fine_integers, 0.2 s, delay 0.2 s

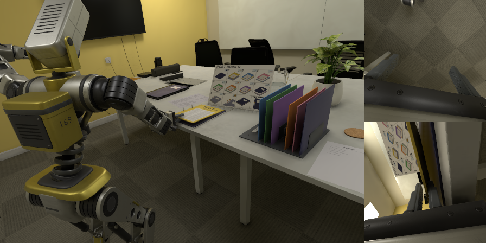R 659 -191 28, 86 -50 -7, -6 4 -100, 13. L 364 301 274, 0 0 -100, 0 100 0, 110. Base. Camera -517 -634 548, 86 32 -40, 31 -95 -10
65894,-19097,2751,-9506,16535,-15369,1292,36420,30127,27444,-2,-31414,8,11000,0,0,0

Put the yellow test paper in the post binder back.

63370,-18936,2904,-9497,16510,-15392,1276,36417,30121,27447,-2,-31414,8,11000,0,-1,-2
